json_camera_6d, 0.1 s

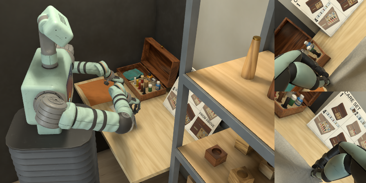R -16 111 1718, 1 81 59, 91 -25 33, 0, tips 13 32 105, 18 41 105, 3 38 105. L -106 -4 1877, 2 80 59, -91 26 -32, 0, tips 13 -32 105, 18 -42 106, 3 -38 103. Base. Camera 1218, 0 -81 -59
{"right": {"position": [-0.016, 0.111, 1.718], "rotation": [-0.412, -0.534, 0.738, 0.911, -0.253, 0.326], "gripper": 0.000, "thumb": [0.013, 0.032, 0.105], "index": [0.018, 0.041, 0.105], "middle": [0.003, 0.038, 0.105]}, "left": {"position": [-0.106, -0.004, 1.877], "rotation": [0.412, 0.534, -0.738, -0.911, 0.259, -0.321], "gripper": 0.000, "thumb": [0.013, -0.032, 0.105], "index": [0.018, -0.042, 0.106], "middle": [0.003, -0.038, 0.103]}, "base": [0.000, 0.000, 0.000]}

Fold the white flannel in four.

{"right": {"position": [-0.004, 0.098, 1.707], "rotation": [-0.412, -0.536, 0.737, 0.911, -0.267, 0.315], "gripper": 0.001, "thumb": [0.016, 0.060, 0.091], "index": [0.016, 0.023, 0.096], "middle": [0.004, 0.029, 0.099]}, "left": {"position": [-0.095, -0.017, 1.865], "rotation": [0.412, 0.537, -0.737, -0.911, 0.277, -0.307], "gripper": 0.000, "thumb": [0.017, -0.061, 0.090], "index": [0.015, -0.022, 0.095], "middle": [0.004, -0.033, 0.100]}, "base": [0.000, 0.000, 0.000]}
